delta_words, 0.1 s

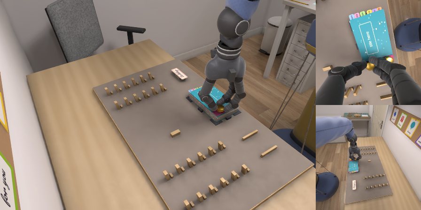R 173 497 550, 0 100 -1, 98 0 18, 9, tips 0 -15 176, 15 10 177, -15 23 178. Base. Camera 571, -2 67 75, 100 3 0

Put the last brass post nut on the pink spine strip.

R right 2 down 2 away 3 cw 25 close 9t500511495i500498499m500488497 B500500500
